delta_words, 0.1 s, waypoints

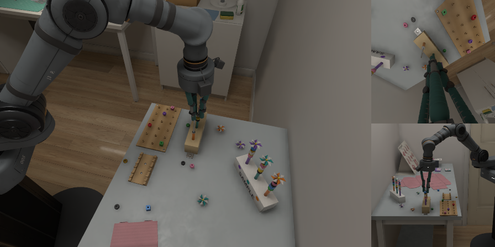R 44 523 481, 7 100 1, -98 7 17, 17. Base. Camera 647, 1 77 64, 100 -1 0

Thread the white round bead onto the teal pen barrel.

R right 0 tipleft 1 open 8 B500500500
